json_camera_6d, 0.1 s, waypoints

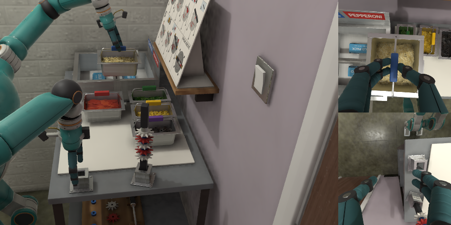R -259 155 967, -5 86 52, -19 -52 84, 77, tips 0 -47 146, 12 46 147, -12 46 147. L -210 -271 1447, 28 79 54, 19 51 -84, 10, tips 0 13 145, 12 -15 146, -12 -14 146. Base. Camera 1631, 5 -86 -51
{"right": {"position": [-0.259, 0.155, 0.967], "rotation": [-0.980, 0.057, -0.190, -0.192, -0.515, 0.835], "gripper": 0.077, "thumb": [0.000, -0.047, 0.146], "index": [0.012, 0.046, 0.147], "middle": [-0.012, 0.046, 0.147]}, "left": {"position": [-0.210, -0.271, 1.447], "rotation": [0.942, -0.335, 0.007, 0.187, 0.508, -0.841], "gripper": 0.010, "thumb": [0.000, 0.013, 0.145], "index": [0.012, -0.015, 0.146], "middle": [-0.012, -0.014, 0.146]}, "base": [0.000, 0.000, 0.000]}

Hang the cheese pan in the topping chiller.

{"right": {"position": [-0.259, 0.155, 0.967], "rotation": [-0.978, 0.058, -0.200, -0.200, -0.514, 0.834], "gripper": 0.077, "thumb": [0.000, -0.049, 0.145], "index": [0.012, 0.046, 0.147], "middle": [-0.012, 0.046, 0.147]}, "left": {"position": [-0.204, -0.321, 1.536], "rotation": [0.941, -0.340, 0.004, 0.190, 0.516, -0.835], "gripper": 0.000, "thumb": [0.000, -0.007, 0.135], "index": [0.012, 0.001, 0.140], "middle": [-0.012, 0.002, 0.139]}, "base": [0.000, 0.000, 0.001]}
